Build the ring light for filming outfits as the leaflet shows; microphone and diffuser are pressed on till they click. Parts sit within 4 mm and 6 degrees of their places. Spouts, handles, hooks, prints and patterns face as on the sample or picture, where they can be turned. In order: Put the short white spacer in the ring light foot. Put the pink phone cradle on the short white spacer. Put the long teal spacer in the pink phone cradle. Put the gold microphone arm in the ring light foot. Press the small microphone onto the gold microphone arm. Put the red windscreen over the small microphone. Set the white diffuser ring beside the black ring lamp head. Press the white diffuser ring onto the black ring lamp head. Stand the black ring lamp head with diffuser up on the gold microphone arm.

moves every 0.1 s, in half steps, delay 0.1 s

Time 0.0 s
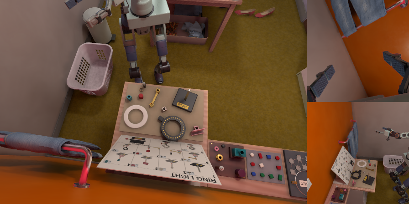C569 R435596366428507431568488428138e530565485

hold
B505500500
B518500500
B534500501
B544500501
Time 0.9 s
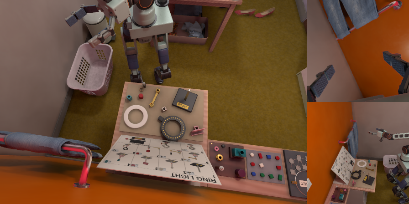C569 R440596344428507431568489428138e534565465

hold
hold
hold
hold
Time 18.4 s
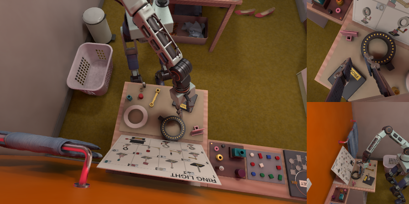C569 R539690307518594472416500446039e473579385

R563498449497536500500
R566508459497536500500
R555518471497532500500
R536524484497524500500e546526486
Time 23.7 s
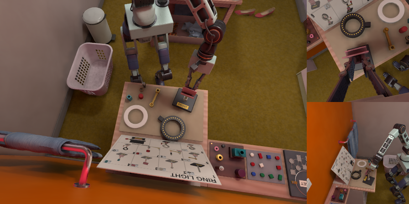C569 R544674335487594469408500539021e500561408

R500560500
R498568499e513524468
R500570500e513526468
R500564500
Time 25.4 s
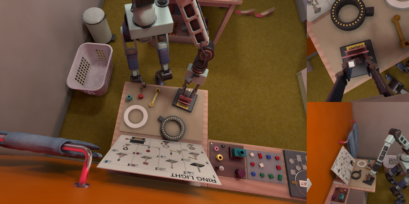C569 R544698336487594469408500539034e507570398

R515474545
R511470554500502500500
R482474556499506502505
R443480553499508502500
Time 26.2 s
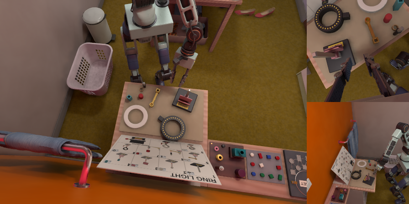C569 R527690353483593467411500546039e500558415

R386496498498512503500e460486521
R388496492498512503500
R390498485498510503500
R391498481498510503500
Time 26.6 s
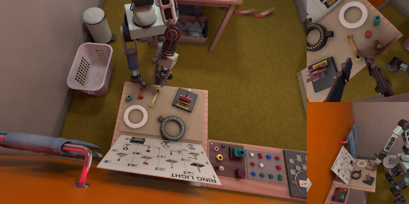C569 R503689351479592467415500553039e492555420

R393500475498510503500
R394502469496510502500
R399506462496510502500
R404512456498510503500
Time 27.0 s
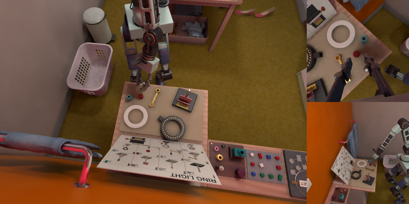C569 R480690346476591467419500559039e487554420

R423520457498510503500
R450526467
R478522479496504502500
R494510491
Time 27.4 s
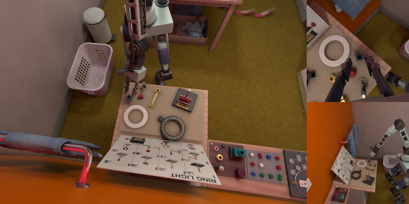C569 R465695338473591467423500563039e483558411

hold
hold
hold
R497512500
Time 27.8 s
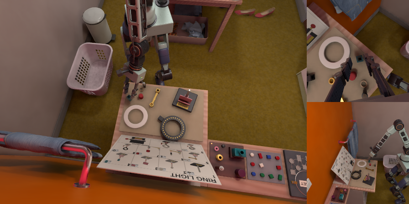C569 R465695337472590466423500564039e484559410

R494526498502500501500
R494534498
R492532497e505516472
R494526498
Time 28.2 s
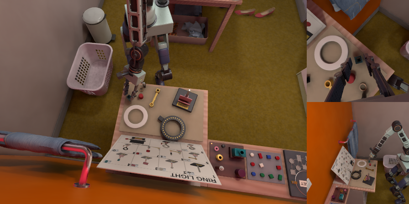C569 R464701337472590467423499564039e486562404

R497520498
R500510497
hold
hold
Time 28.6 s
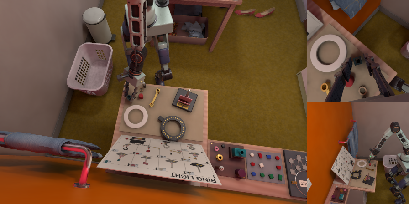C569 R463704336472590467423499564039e487564401

R500500500500500500477
hold
hold
hold
hold
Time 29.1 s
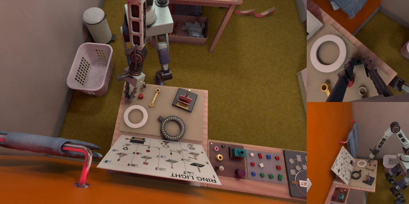C569 R463704336472590467423499564022e487564401

hold
R500496500500500500493
R502480501500498500504
R507464500
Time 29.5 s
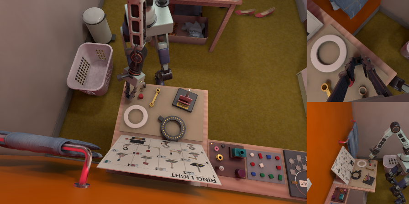C569 R463703336472590467423499564021e487564402

R527450500500496500500
R551446497500494500500
R573444498500492500500
R587446498500490500500
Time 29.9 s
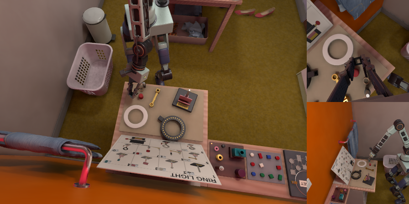C569 R471693336473590466421499561021e485559410

R594448499502490501500
R596452497503490500500
R594452496501490498500
R593452497500492500500
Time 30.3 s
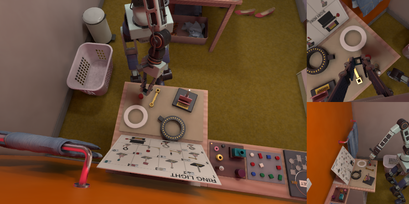C569 R491681336475590464417499555021e488555418

R596452497498492499500
R596454497500490500500
R594456499501490498500
R596456497501490498500
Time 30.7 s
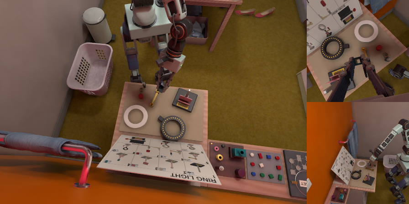C569 R514670335478590463413499549021e492554422

R598458496500490500500
R597462498500490500500e516508484
R593472497498490499500
R581484496498492499500
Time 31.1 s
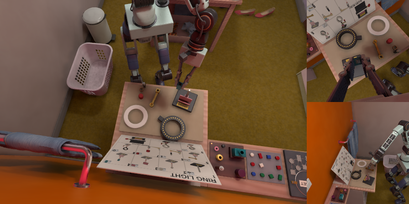C569 R533662335480590461410499543021e495555420

R558504497500494500500
R530518499500496500500
R513516499
hold
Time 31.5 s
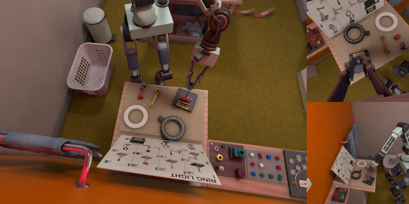C569 R544663335482590460408499539021e500558415

hold
hold
hold
R501512498
R502524497498498499500
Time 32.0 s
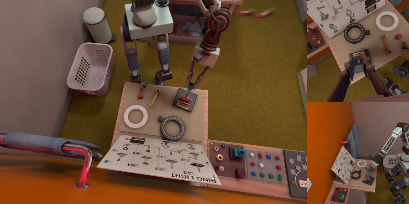C569 R544664335482590460408499539021e500558415

R502526497
R500520500
R500526500
R500536500
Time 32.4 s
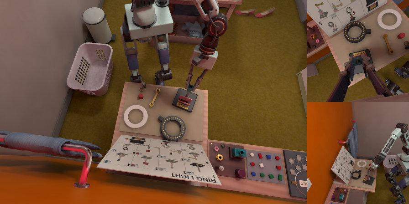C569 R544669334483590460408500538021e501559413

R500552500
R500564500
R500568500
R500558500
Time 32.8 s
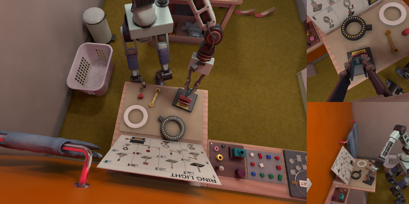C569 R544681334483590460408500539021e504562409

R500540500
R499526502
R499512502
hold
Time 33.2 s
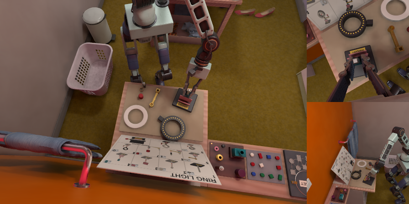C569 R544689334483590460408500538021e508565405

hold
R500500500500500500512
hold
hold
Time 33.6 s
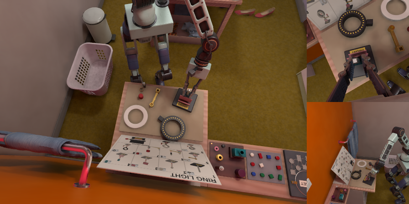C569 R544689334483590460408500538028e508565405

hold
R500498503
R509490519
R517482539
R519474553
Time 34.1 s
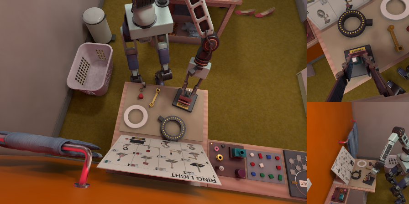C569 R545688336483590460408500538034e508565406

R511474557503500500506e488478531
R482486546e476478527
R446502531504500498500
R416514518507500497500
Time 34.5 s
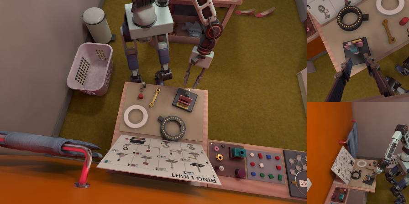C569 R546684347484590460408500538040e505560413

R399522511507500497500
R392528507507500497500
R393530505507500497500
R398536501506500499500
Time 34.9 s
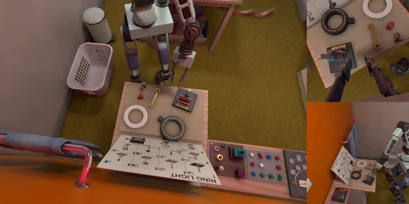C569 R522689350486592464407501538040e495556418

R407542500506500499500
R437542499506500499500
R467538498
R490524497502500501500
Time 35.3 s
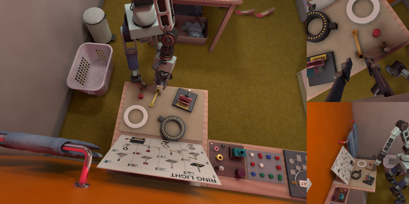C569 R506696350488594468407501537040e492557414

R498508499
hold
hold
R500520497
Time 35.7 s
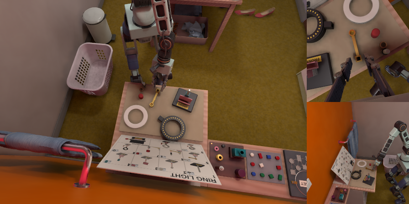C569 R505700349487594469407500537040e493558412

R498540496
R498544496e522522466
R498532496
R500516497
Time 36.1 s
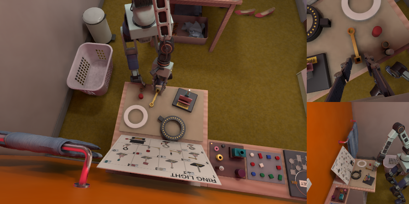C569 R505706349487594469407500537040e496561407

R501506498
hold
R500500500500502500475
hold
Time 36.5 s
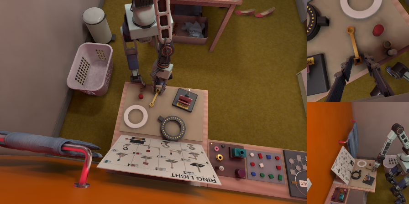C569 R504708348487594469407500537040e498563405

hold
hold
hold
hold
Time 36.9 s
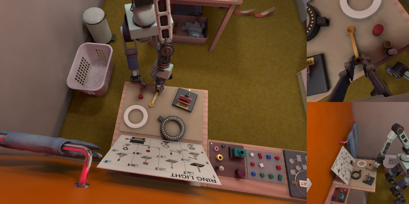C569 R505708348487594469408500538022e498563405

R498496499
R500484500500498500490
R500468500500494500500
R504460498500484500500
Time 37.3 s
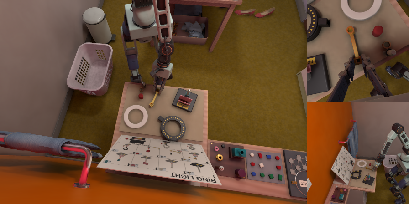C569 R505706348487594468407500537022e497562406

R508458496500474500500
R515456493500466500500
R520454492500464500500
R524458490500464500500
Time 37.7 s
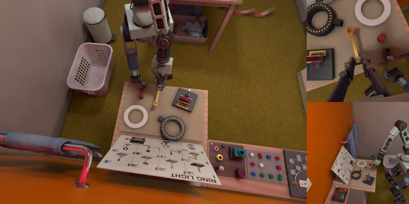C569 R507696347494594466402500517022e490557413

R528460488500462500500
R531460488500462500500
R531460488500462500500
R533462489501462498500
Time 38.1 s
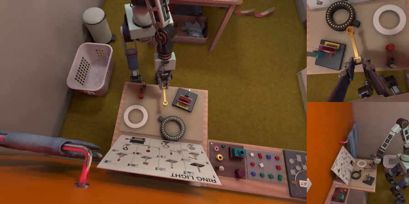C569 R513687345503594466400500490022e483555418

R532464486501464498500
R534464487500464500500
R535466486498462499500
R535466486500462500500e462508488
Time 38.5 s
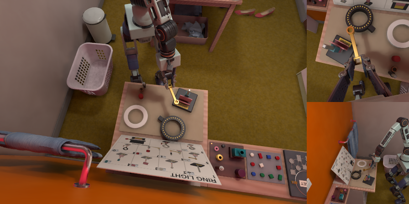C569 R520679342512594469407500464022e477555420

R535466486500462500500
R538466485500462500500
R536468487500464497500
R538468485500464497500
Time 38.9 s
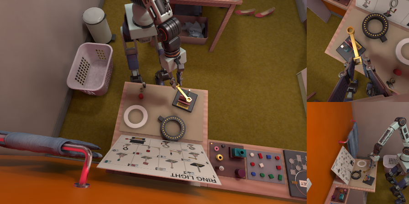C569 R528672339520594473421500439022e469557417

R538470485500464500500
R540472485500464500500
R540478485500464500500
R539490486500466500500
